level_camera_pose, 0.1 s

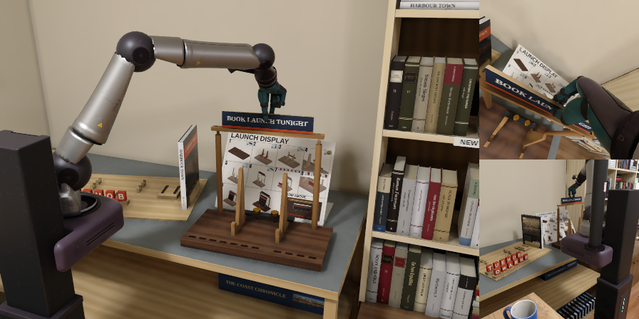R 85 395 1425, 1 100 2, 34 -2 94, 3, tips 16 35 124, 26 52 126, 7 54 125, -10 43 57, -21 39 53. Base. Camera 802, 0 36 93, 100 1 0
R521599606501600502534498594003t500500500i500500500m500500500r500500500l500500500 B500500500

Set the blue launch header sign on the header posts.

R521599606502600507538492592000t504521492i495489496m499492496r500499499l501500500
